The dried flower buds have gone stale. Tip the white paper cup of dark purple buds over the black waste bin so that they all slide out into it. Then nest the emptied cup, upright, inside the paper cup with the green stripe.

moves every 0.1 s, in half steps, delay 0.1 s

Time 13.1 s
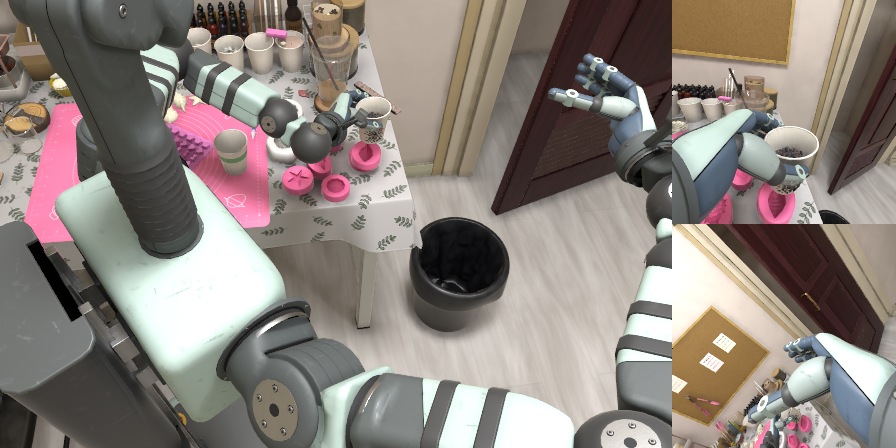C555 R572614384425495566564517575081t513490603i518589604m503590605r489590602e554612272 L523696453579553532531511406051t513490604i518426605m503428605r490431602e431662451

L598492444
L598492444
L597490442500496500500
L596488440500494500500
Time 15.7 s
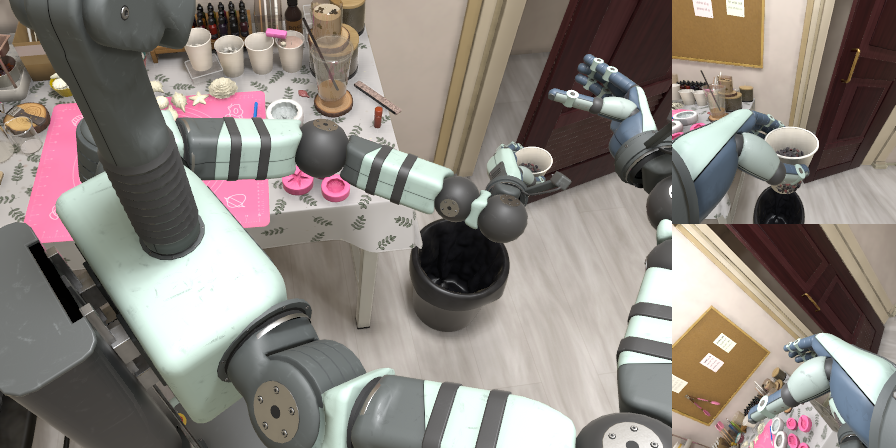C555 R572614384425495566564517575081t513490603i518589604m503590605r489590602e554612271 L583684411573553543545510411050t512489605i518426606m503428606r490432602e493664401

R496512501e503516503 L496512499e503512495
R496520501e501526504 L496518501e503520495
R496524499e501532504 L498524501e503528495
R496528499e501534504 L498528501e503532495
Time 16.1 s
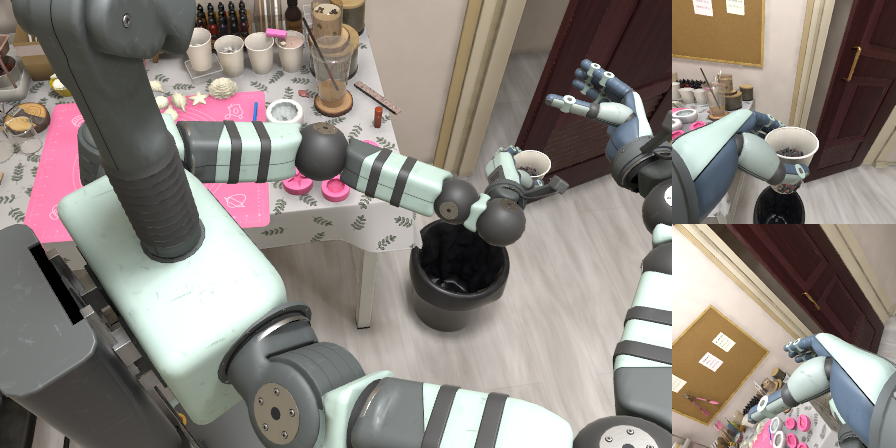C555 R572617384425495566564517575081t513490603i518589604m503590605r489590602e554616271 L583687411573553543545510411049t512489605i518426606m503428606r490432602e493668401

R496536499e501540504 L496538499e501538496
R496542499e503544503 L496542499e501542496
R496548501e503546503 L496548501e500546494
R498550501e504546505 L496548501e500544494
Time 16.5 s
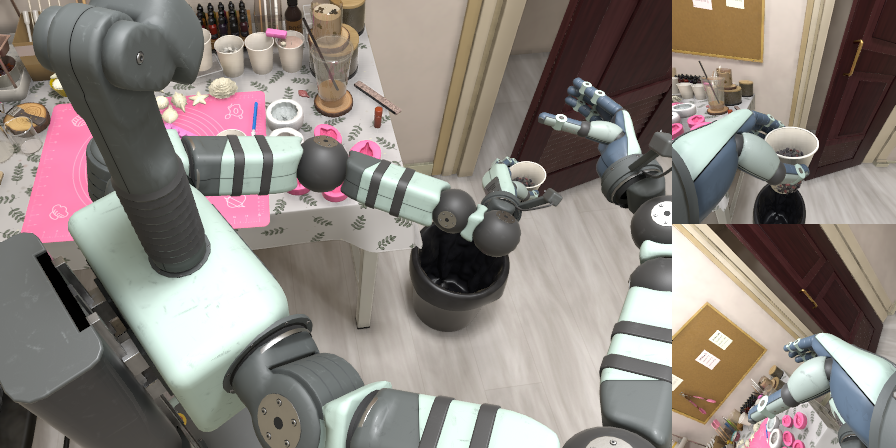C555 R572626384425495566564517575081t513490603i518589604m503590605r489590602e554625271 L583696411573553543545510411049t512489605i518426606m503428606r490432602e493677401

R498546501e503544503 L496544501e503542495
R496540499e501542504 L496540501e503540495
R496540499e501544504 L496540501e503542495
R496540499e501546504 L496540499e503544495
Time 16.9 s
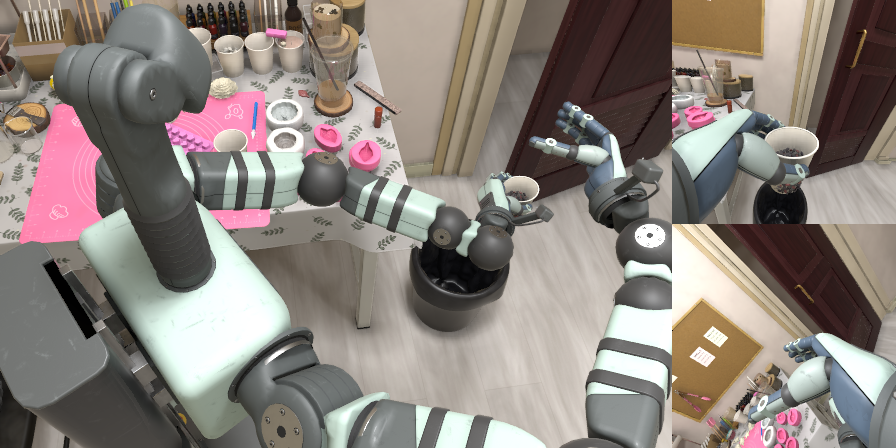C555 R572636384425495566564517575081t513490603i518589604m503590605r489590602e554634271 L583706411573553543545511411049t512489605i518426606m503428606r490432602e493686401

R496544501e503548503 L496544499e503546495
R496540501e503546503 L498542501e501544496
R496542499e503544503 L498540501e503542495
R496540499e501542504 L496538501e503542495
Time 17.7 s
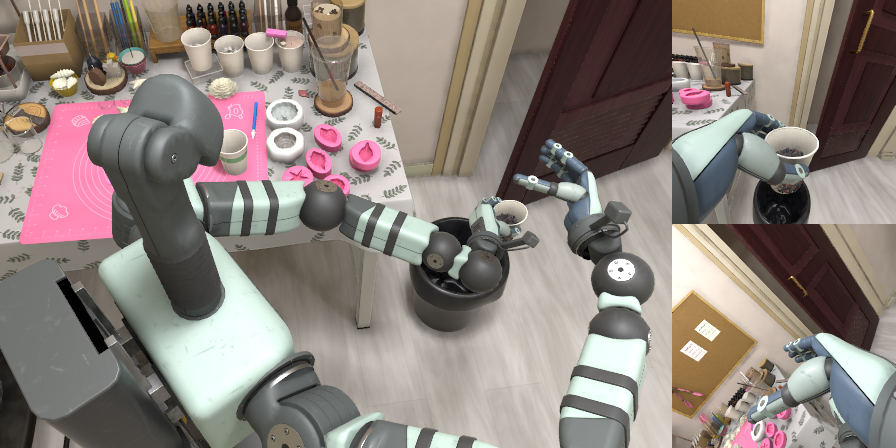C555 R572654384425495566564517575081t513490603i518589604m503590605r489590602e554652271 L583724411573553543545510411049t513489605i518426606m503428606r490432602e492704401

R496534499e501538504 L496536501e503536495
R496532499e501538504 L497532499e503534495
R496536499e501540504 L497534499e503536495
R496538501e501542504 L498538501e501540496
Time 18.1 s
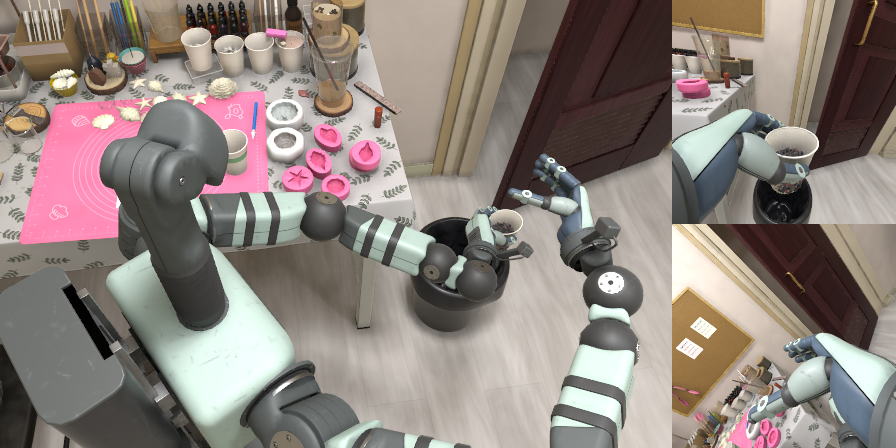C555 R572662384425495566564517575081t513490603i518589604m503590605r489590602e554660271 L583732411573553543545510411049t513489605i518426606m503428606r490432602e493712401

R496540501e501542504 L496540501e501542497
R498538501e501542504 L496538501e501540497
R497542499e501544504 L496540501e501542496
R496542499e501544504 L498540501e503542495
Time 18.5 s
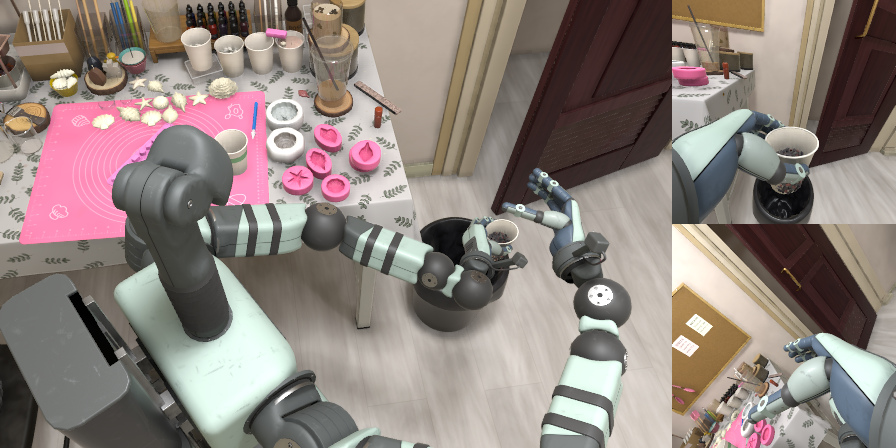C555 R572670384425495566564517575081t513490603i518589604m503590605r489590602e554668271 L583741411573553543545511411049t513489605i518426606m503428606r490432602e492720401

R496544499e501546504 L497544499e503544495
R496544501e503548503 L497544499e501546496
R498542501e503546503 L496542501e501544496
R498536501e501540504 L496538501e501540497
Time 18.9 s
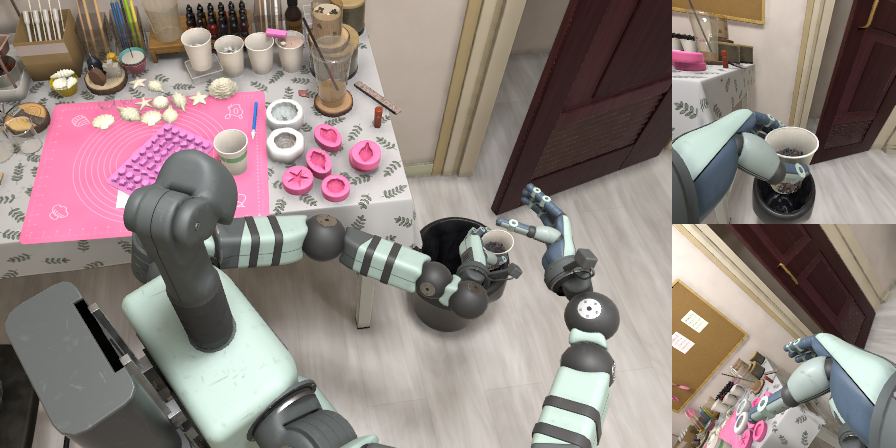C555 R572680384425495565564517575081t513490603i518589604m503590605r489590602e554678271 L583750411573553543545510411049t513489605i518426606m503428606r490432602e492730401

R497538499e501542504 L496538501e501540497
R496540499e501544504 L498540501e501542496
R496542501e503544503 L498540501e501544496
R496538501e501542504 L497536499e501540496
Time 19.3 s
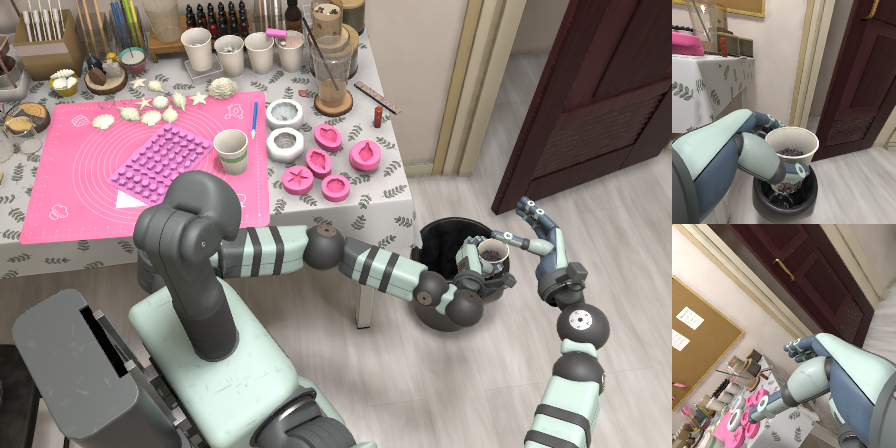C555 R572689384425495566564517575081t513490603i518589604m503590605r489590602e554687272 L583759411573553543545510411049t513489605i518426606m503428606r490432602e493739401

R497538499e501542504 L496538499e501540496
R497538499e501542502 L496538501e501540496
R498536501e501540504 L498538501e501538496
R496536501e501540504 L498536501e503538495
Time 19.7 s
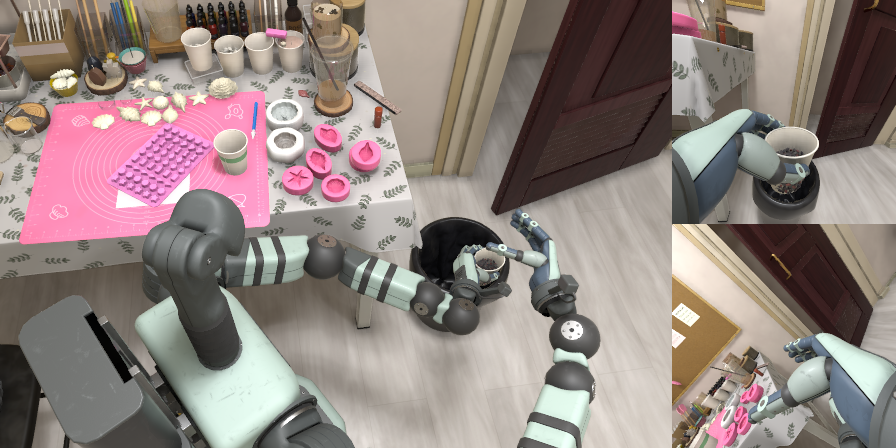C555 R572697384425495566564517575081t513490603i518589604m503590605r489590602e554695272 L583767411573553543545511411049t513489605i518426606m503428606r490432602e492747401

R496536501e501540504 L497536499e501538497
R497538499e501542502 L497538499e501540497
R497540499e501544502 L498540501e501542497
R498538501e501544502 L498538501e501542497
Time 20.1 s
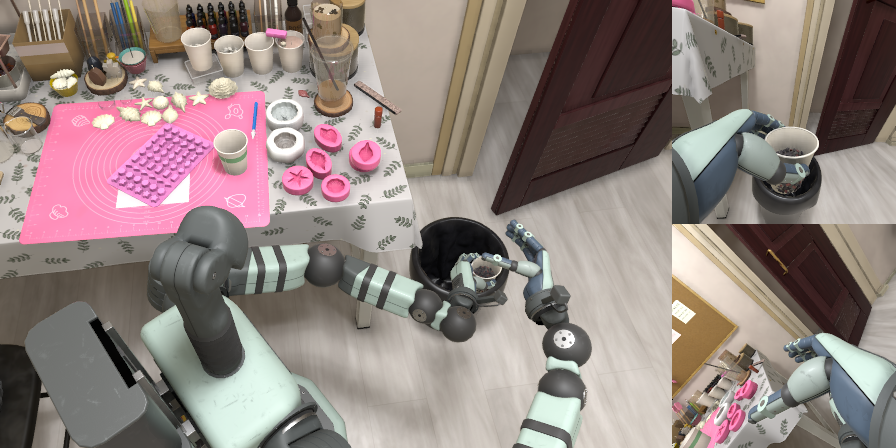C555 R572705384425495566564517575081t513490603i518589604m503590605r489590602e554704271 L583776411573553543545510411049t513489605i518426606m503428606r490432602e493755401

R498534501e501542504 L498532501e501540497
R496528501e501538504 L498524501e502536499
R496520499e501528502 L496520501t499497499m500502499e501526497
R497512499e501516502 L496512501e501516497
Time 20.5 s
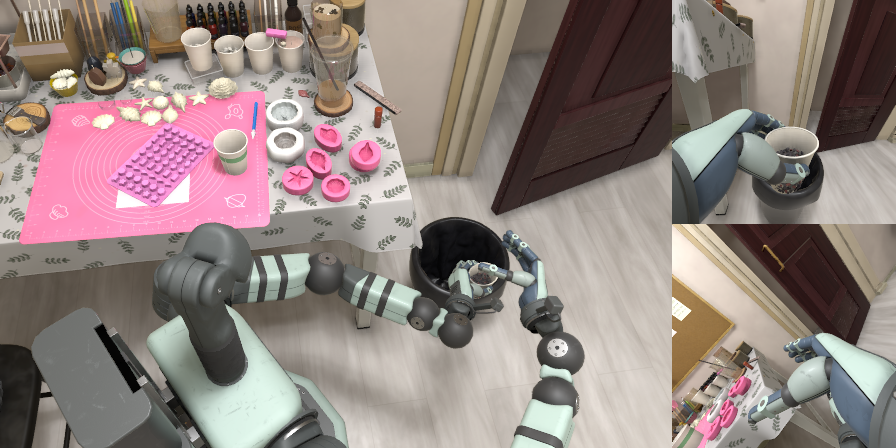C555 R572712384425495565564517575081t513490603i518589604m503590605r489590602e554711272 L583783411573553543545510411049t513489605i518426606m503428606r490432602e493763401

Re501508504 L497506499e501506496
R498502501
L498500501
hold
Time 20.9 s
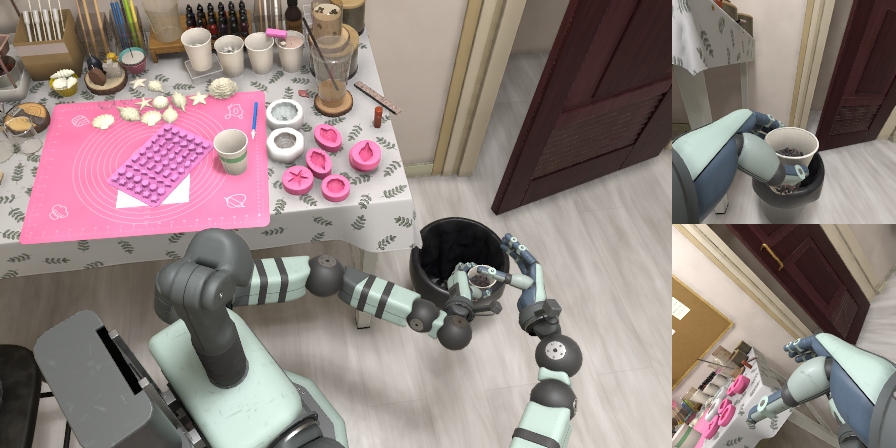C555 R572713384425495565564517575081t513490603i518589604m503590605r489590602e554712272 L583784411573553543545511411049t512489604i518427606m503429605r490432602e493764401

hold
hold
R496504501 L497502499
R496512501e501514502 L497510499t501496500e503512495
R497524499e501528502 L498524501e501526496
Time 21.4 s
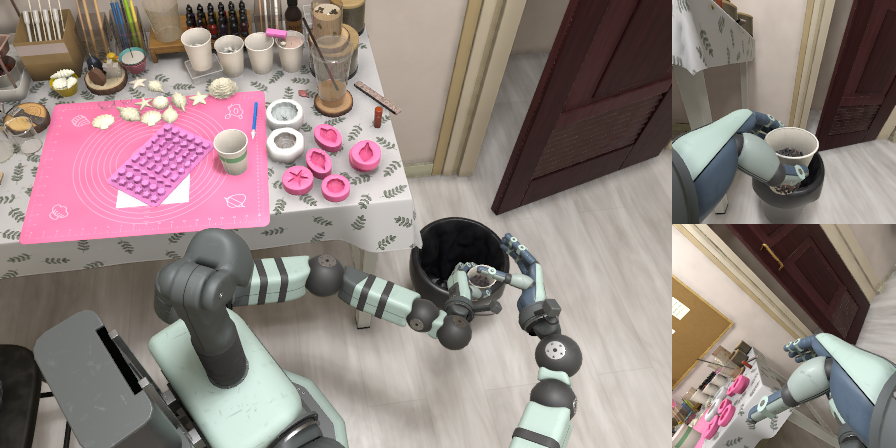C555 R572714384425495566564517575081t513490603i518589604m503590605r489590602e554713272 L583784411573553543545510411049t512489604i518427606m503429605r490432602e493764401

R497536499e501538502 L498536501e501538496
R498544501e503544501 L498546501e501542496
R498548501e503546503 L498548501e501544496
R498544501e503544503 L498544501e501544496
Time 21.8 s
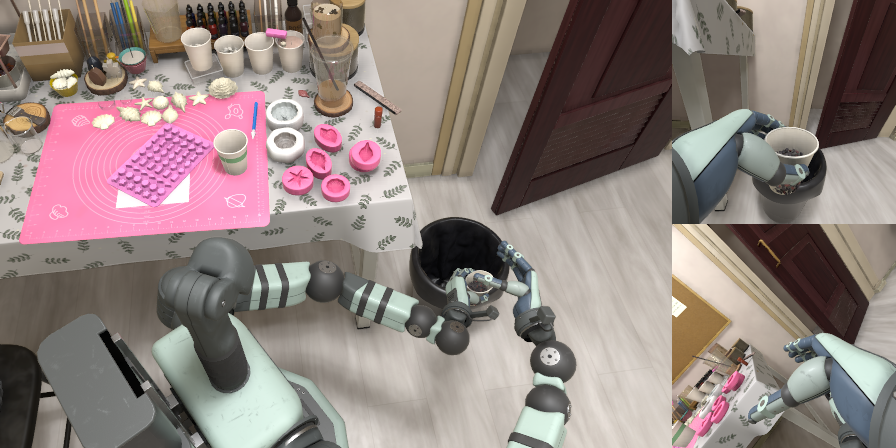C555 R572723384425495566564517575081t513490603i518589604m503590605r489590602e554721272 L583793411573553543545511411049t513489604i518427606m503429605r490432602e493773401

R497540499e501542502 L498540501e501540496
R496540499e501542502 L498538501e501540497
R497540499e501544502 L498540501e501542497
R498542501e501546504 L497540499e501544497
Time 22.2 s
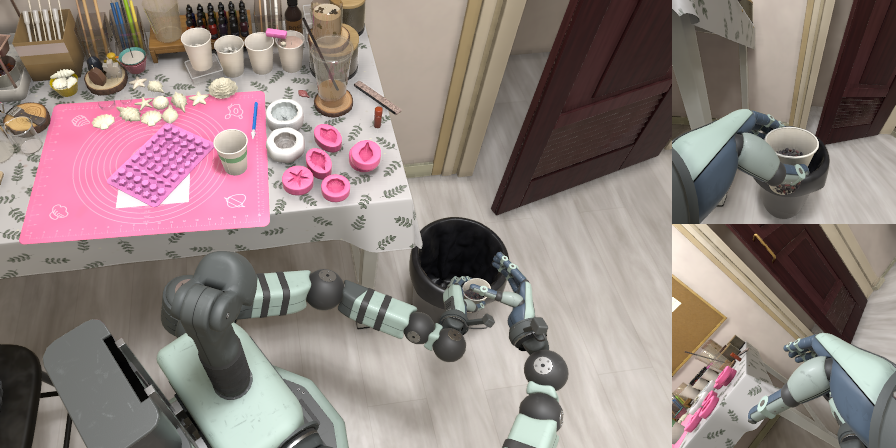C555 R572732384425495566564517575081t513490603i518589604m503590605r489590602e554730272 L583802411573553543545511411049t513489604i518427606m503429605r490432602e493782401

R498540501e501546504 L498540501e501544497
R498544501e503548503 L498544501e501548497
R498542501e503546501 L498544501e501546497
R498544501e503544501 L498542501e501544496
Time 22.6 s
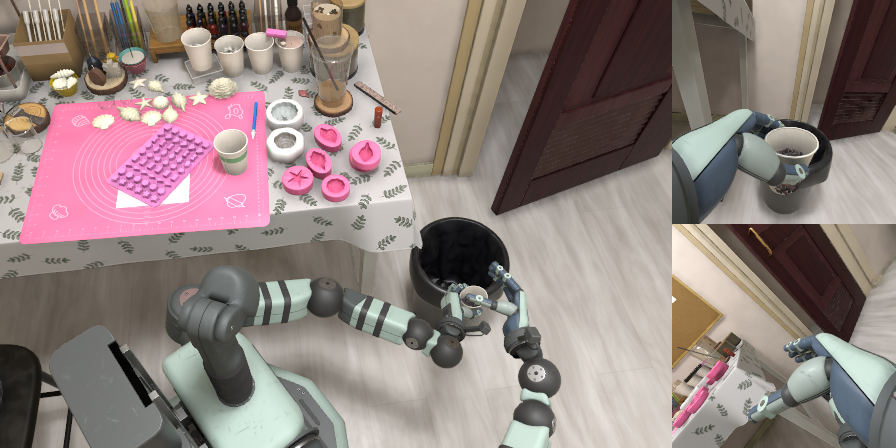C555 R572741384425495565564517575081t513490603i518589604m503590605r489590602e554740272 L583812411573553543545511411049t513489604i518427606m503429605r490432602e493791401

R496536499e501540502 L498536501e501540497
R497538499e501542502 L497538499e501540497
R498540501e501544502 L497540499e501542497
R498540501e501544504 L498538501e501542497
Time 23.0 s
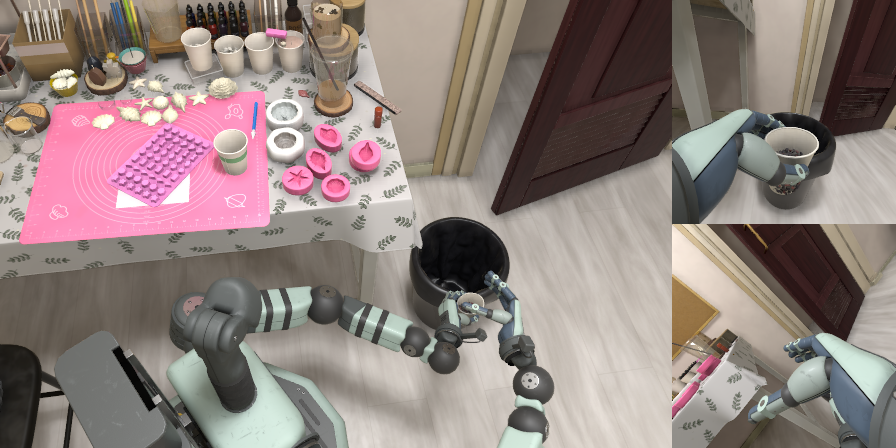C555 R572750384425495566564517575081t513490603i518589604m503590605r489590602e554748272 L583820411573553543545511411049t513489604i518427606m503429605r490432602e493800401

R498532501e499542503 L498532501e502542499
R498520501e501530502 L498520501e503530501
Le499516498
hold
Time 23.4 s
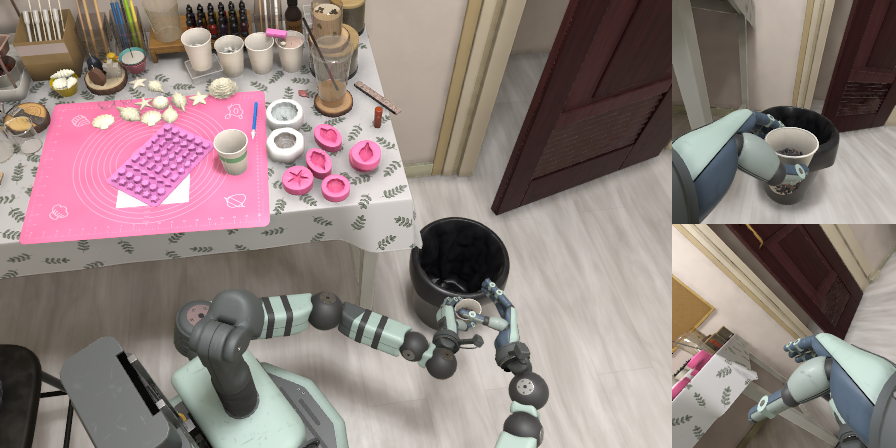C555 R572756384425495566564517575081t513490603i518589604m503590605r489590602e554754272 L583826411573553543545510411049t513489604i518427606m503429605r490432602e493806401

hold
hold
hold
R497500499 L499488517507500510500
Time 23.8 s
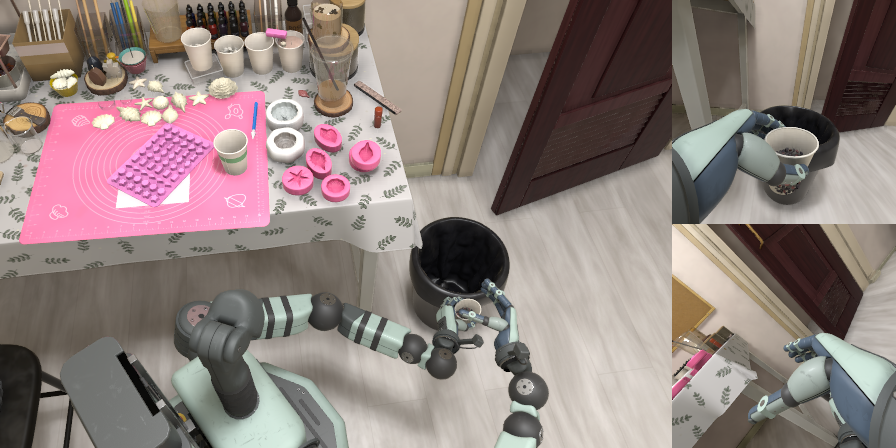C555 R572756384425495566564517575081t513490603i518589604m503590605r489590602e554754272 L583826411573553543545510411049t513489604i518427606m503429605r490432602e493806401

L502476533513498521500
L502466547519498527500
L500462552520500531500
L497466556521500533500
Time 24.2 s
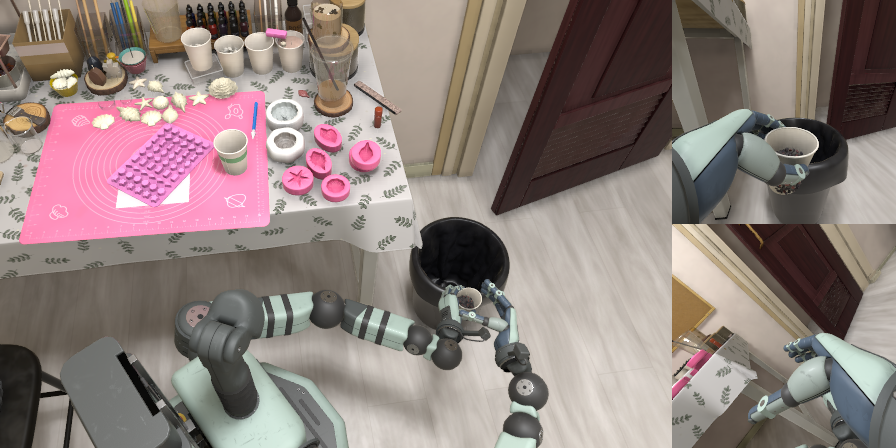C555 R572756384425495566564517575081t513490603i518589604m503590605r489590602e554754272 L583821420562560550541529414049t513489604i518427606m503429605r490432602e494801401

L495468556521498533500
L494474554523498533500
L492478555523500533500
L490482556520500531500
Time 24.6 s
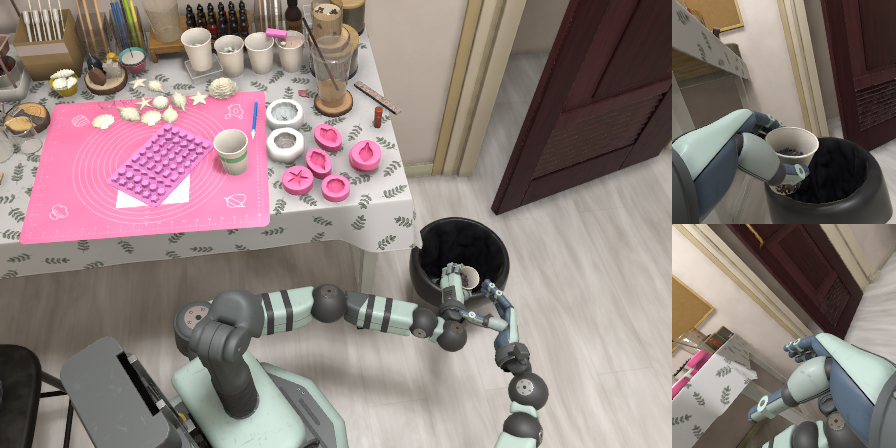C555 R572756384425495566564517575081t513490603i518589604m503590605r489590602e554754272 L582815432546564561532552421049t513489604i518427606m503429605r490432602e495796402

L487482557520500531500
L484484555521502533500
L483484554521502533500
L483486554521500533500
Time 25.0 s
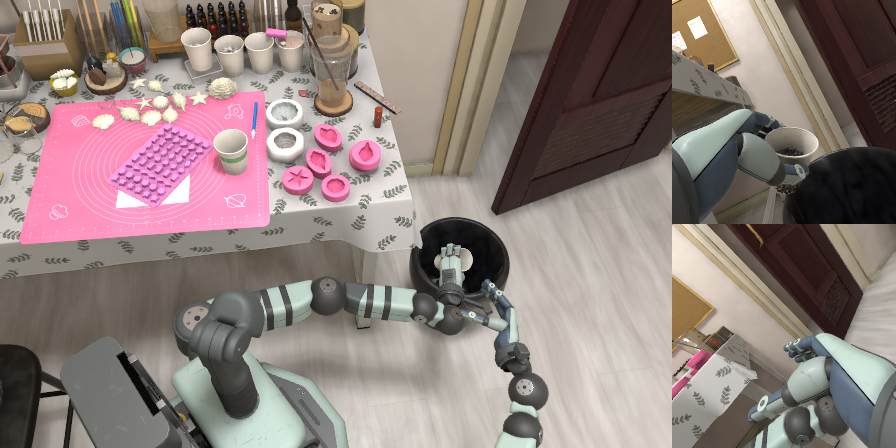C555 R572756384425495566564517575081t513490603i518589604m503590605r489590602e554754272 L579812444531564571517569430049t513489604i518427606m503429605r490432602e494793406

L483486552521500533500
L482486550521502533500
L483490547520502531500
L486492542522502531500
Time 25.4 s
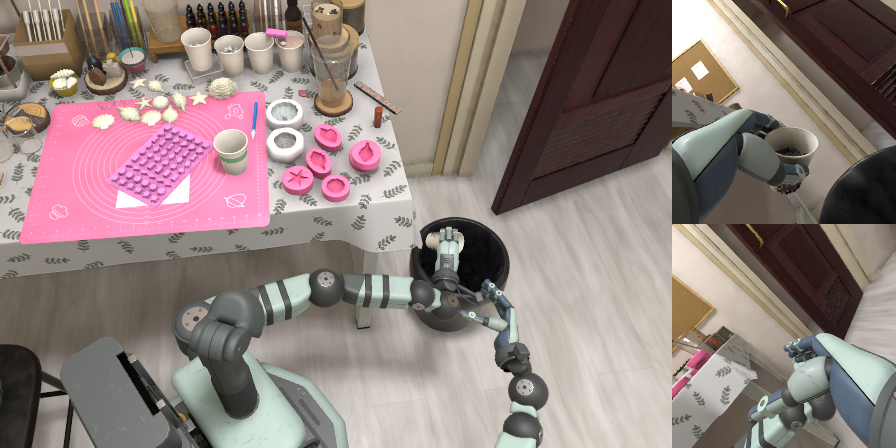C555 R572756384425495566564517575081t513490603i518589604m503590605r489590602e554754272 L575809455517558580498581442049t513489604i518427606m503429605r490432602e492790409

L487494540523502533500
L490496535521502533500
L493496532520504531500
L499496523522506531500
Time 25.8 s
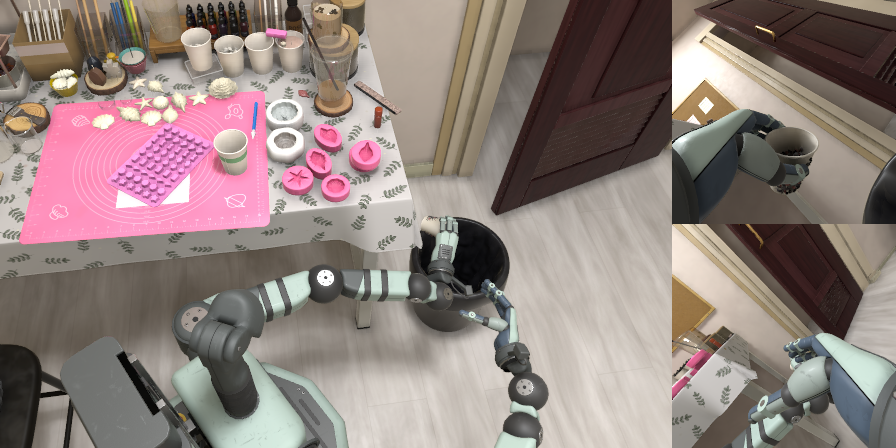C555 R572756384425495566564517575081t513490603i518589604m503590605r489590602e554754272 L573808463505547588477587456049t513489604i518427606m503429605r490432602e492789411

L501496516522506531500
L504496511523506533500
L504496511523506533500
L503496510522504531500
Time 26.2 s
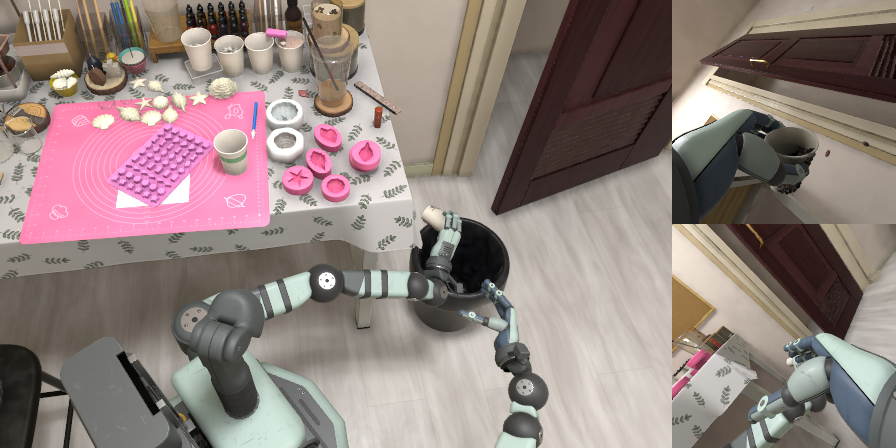C555 R572756384425495566564517575081t513490603i518589604m503590605r489590602e554754272 L574807466500532595455585472049t513489604i518427606m503429605r490432602e492789410

L502494508520504531500
L504494505519502534500
L506492505517502534500
L507490502515500535500
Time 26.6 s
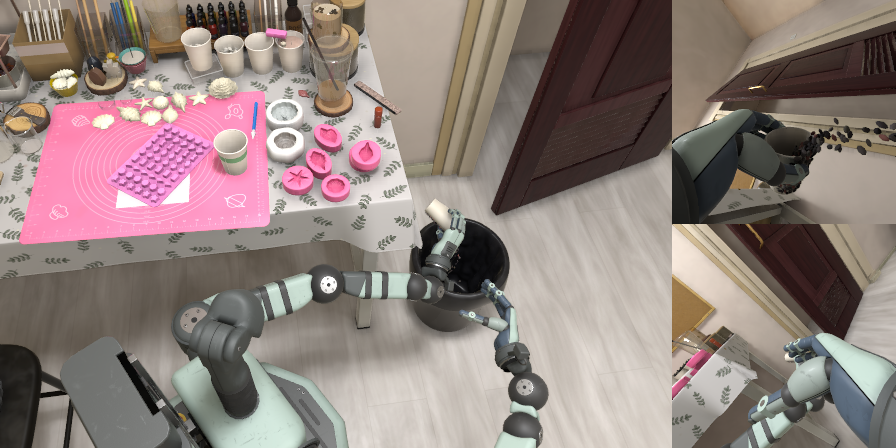C555 R572756384425495566564517575081t513490603i518589604m503590605r489590602e554754272 L575806468496517598435574484049t513489604i518427606m503429605r490432602e493788409

L506490500513498536500
L506492498512496538500
L506494498512496538500
L506496498510498537500
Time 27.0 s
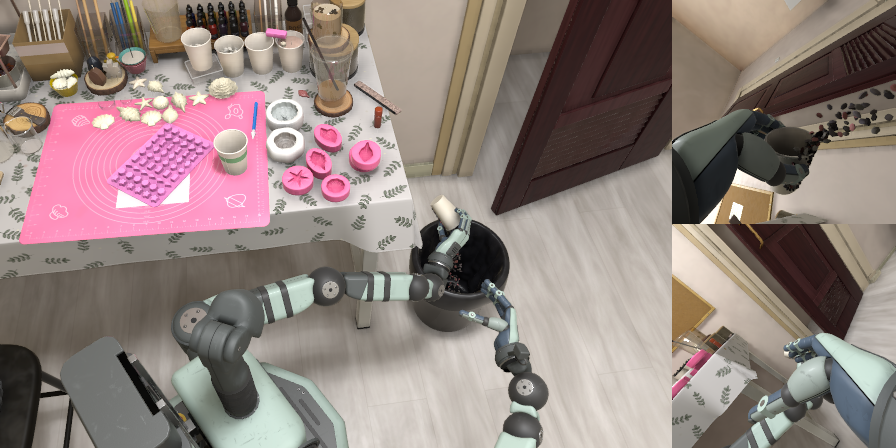C555 R572756384425495566564517575081t513490603i518589604m503590605r489590602e554754272 L577804468490506599417555489049t513489604i518427606m503429605r490432602e494787407

L506500498510500537500
L506502498510500537500
L506504498511500534500
L504502501510500531500
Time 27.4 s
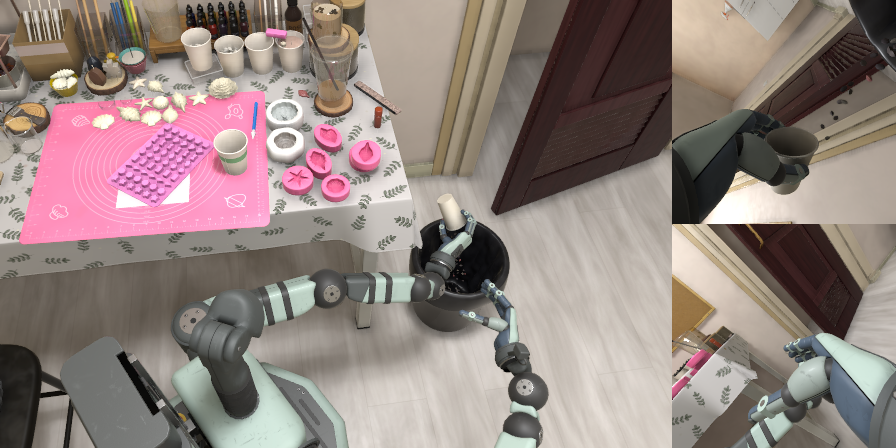C555 R572756384425495566564517575081t513490603i518589604m503590605r489590602e554754272 L579804467489496599406532491049t513489604i518427606m503429605r490432602e494786405

L501502502507500523500
L499500503504500513500
hold
hold
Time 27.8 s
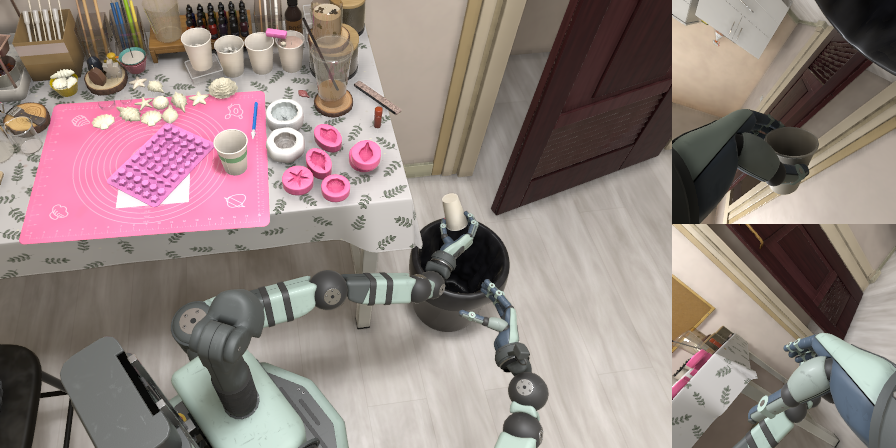C555 R572756384425495566564517575081t513490603i518589604m503590605r489590602e554754272 L579804468490491599403521492049t513489604i518427606m503429605r490432602e495786405

L497498499
hold
hold
hold
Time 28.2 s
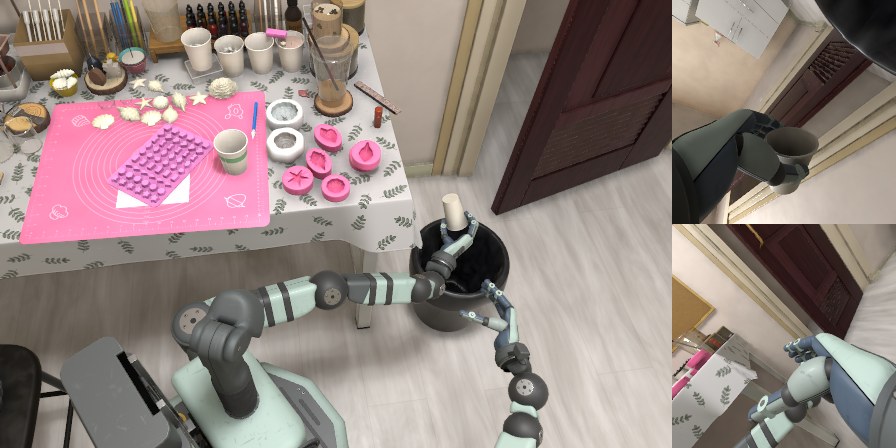C555 R572756384425495566564517575081t513490603i518589604m503590605r489590602e554754272 L579804468490491599403521492049t513489604i518427606m503429605r490432602e495786405

hold
hold
hold
hold
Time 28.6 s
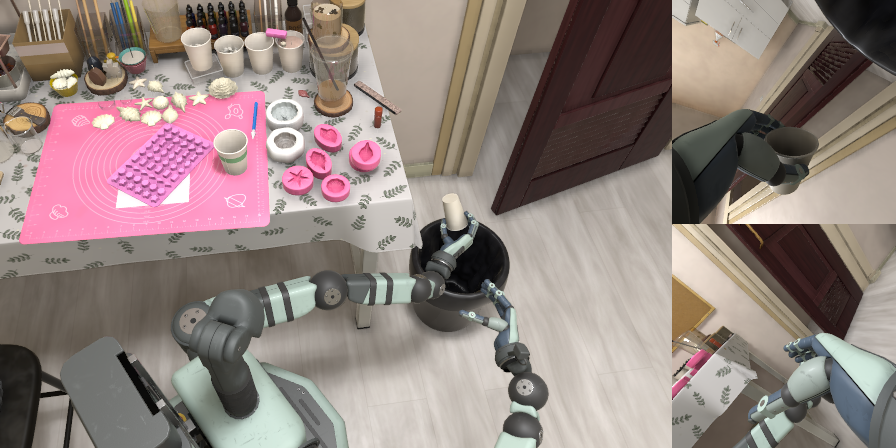C555 R572756384425495566564517575081t513490603i518589604m503590605r489590602e554754272 L579804467490491599403521492049t513489604i518427606m503429605r490432602e495786405

hold
hold
L494498495496500489500
L489500491490498476500
L486502483486496469500
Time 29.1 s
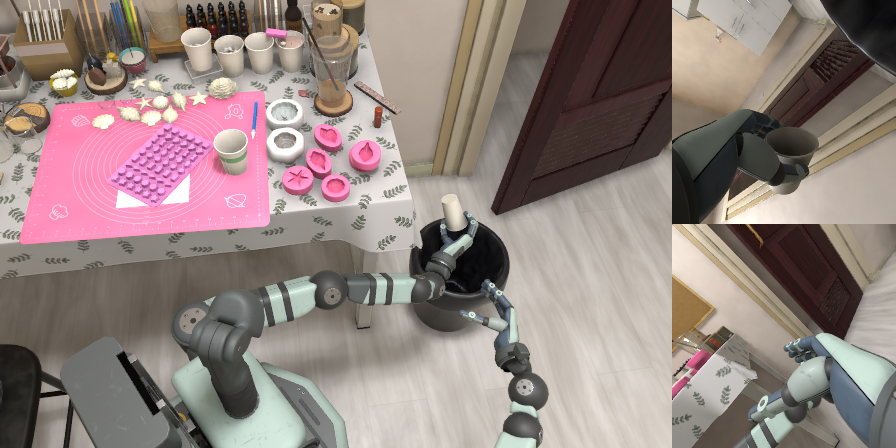C555 R572756384425495566564517575081t513490603i518589604m503590605r489590602e554754272 L579804467489495599405529491049t513489604i518427606m503429605r490432602e495786405

L486504477483496467500
L486506469480496469500
L486504462480496469500
L488504456478496469500
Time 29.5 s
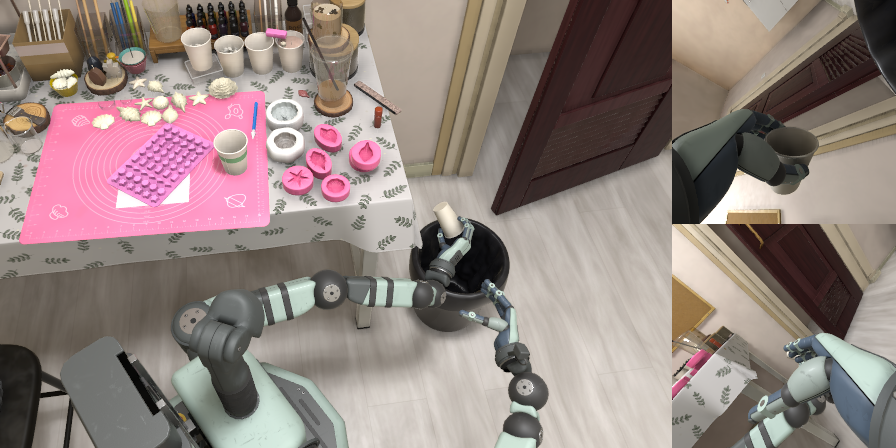C555 R572756384425495566564517575081t513490603i518589604m503590605r489590602e554754272 L576806460487511599414548483049t513489604i518427606m503429605r490432602e495785404

L489506453476496472500
L490504449475496474500
L491502446475496474500
L491498446475496474500
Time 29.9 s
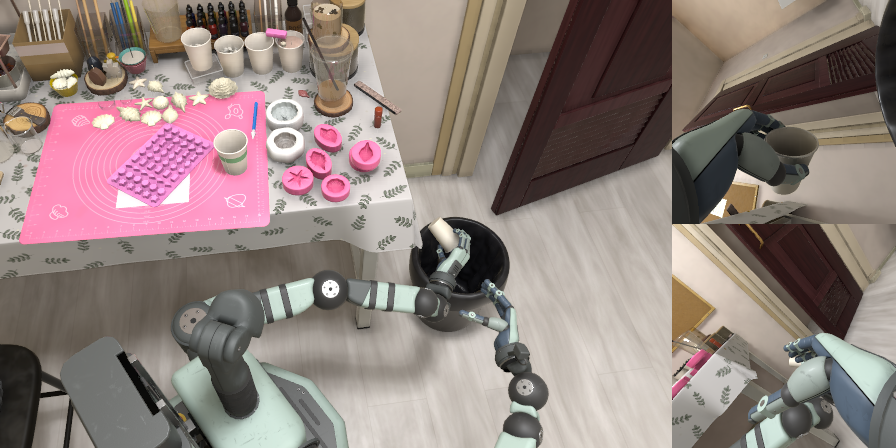C555 R572756384425495566564517575081t513490603i518589604m503590605r489590602e554754272 L575808450489531594425560471049t513489604i518427606m503429605r490432602e495784403

L492496448476498478500
L494492456479498481500
L495492466483498486500
L498496480491498492500
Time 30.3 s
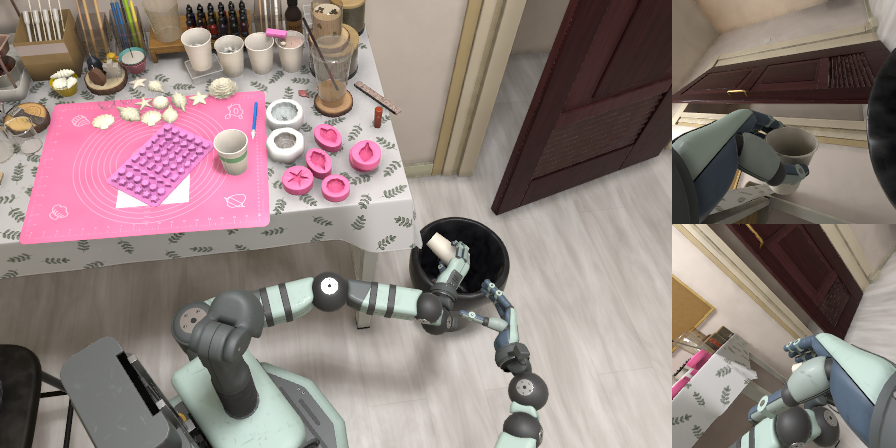C555 R572756384425495566564517575081t513490603i518589604m503590605r489590602e554754272 L574808440493547588435565461049t513489604i518427606m503429605r490432602e495783402

hold
L497498499
hold
hold
hold
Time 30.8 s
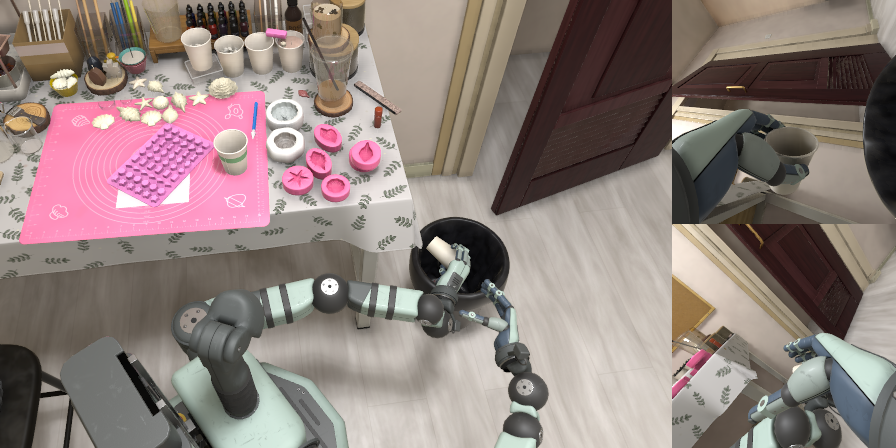C555 R572756384425495566564517575081t513490603i518589604m503590605r489590602e554754272 L574808439493548588435565460049t513489604i518427606m503429605r490432602e496783401

R498494501 L498496501
R498488501e501492502 L498488501e498494507
R498480501e501482502 L498480501e498484507
R497472499e503474501 L498472501e499476503
R497466499e503468501 L497468499e500468500
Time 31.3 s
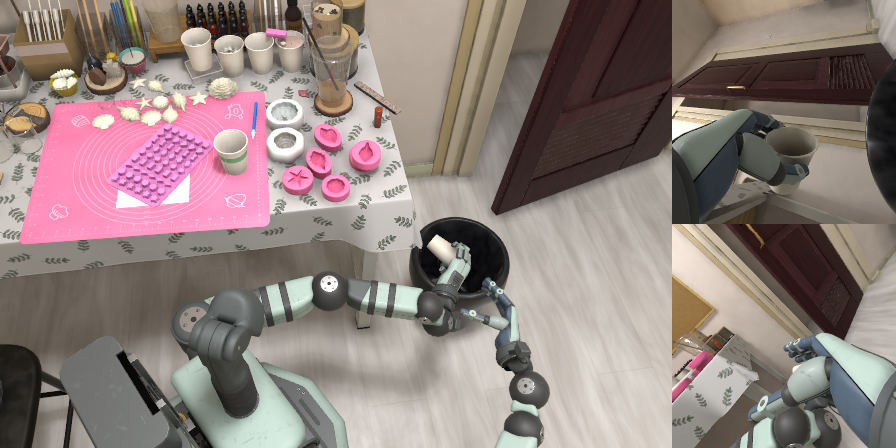C555 R572753384425495566564517575081t513490603i518589604m503590605r489590602e554751272 L574805439493547588435565460049t513489604i518427606m503429605r490432602e495780402

R498460501e501462502 L496460499e500462500
R496454501e501458504 L496454501e499456498
R498448501e501456502 L498446501e501452497
R497440499e499452503 L497440499e499448498
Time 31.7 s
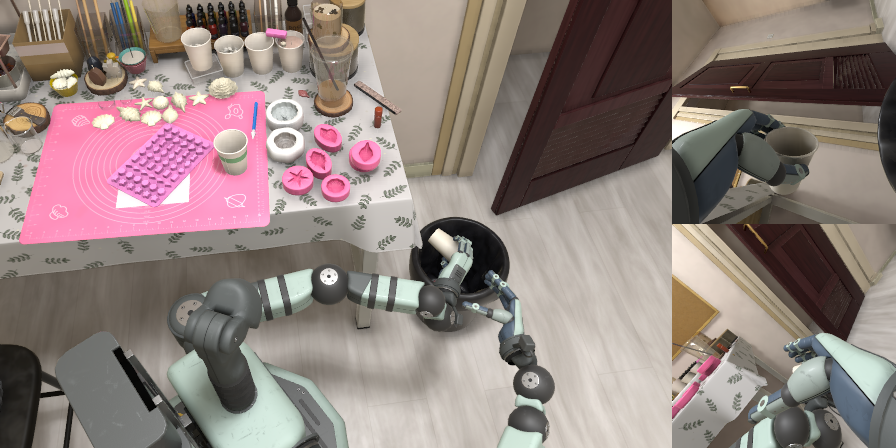C555 R572745384425495565564517575081t513490603i518589604m503590605r489590602e554742272 L574797439493547588435565460049t513489604i518427606m503429605r490432602e495771402

R497446499e499454504 L497446499e499452498
R498456501e501458504 L498456501e499458498
R498456501e501458504 L498456501e499458498
R498456501e501458504 L498456501e500458500
